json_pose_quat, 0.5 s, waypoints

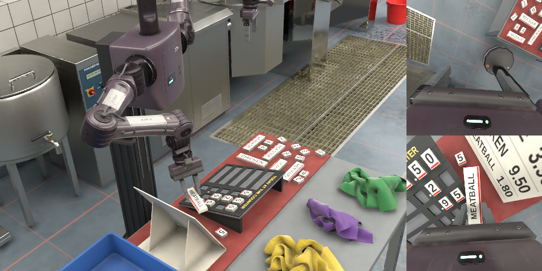R 311 -316 98, 25 -17 -95, -71 -70 -6, 33. L 311 459 404, 0 0 -100, 0 -100 0, 110. Base. Camera 852 -1497 1145, -32 78 -53, 94 35 -6
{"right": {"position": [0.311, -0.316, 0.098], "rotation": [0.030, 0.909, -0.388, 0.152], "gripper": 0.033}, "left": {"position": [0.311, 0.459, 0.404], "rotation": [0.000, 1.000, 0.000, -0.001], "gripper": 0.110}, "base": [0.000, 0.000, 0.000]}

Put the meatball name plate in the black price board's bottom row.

{"right": {"position": [0.314, -0.198, 0.103], "rotation": [0.037, 0.741, -0.645, 0.186], "gripper": 0.024}, "left": {"position": [0.311, 0.460, 0.403], "rotation": [0.001, 1.000, 0.000, 0.000]}}
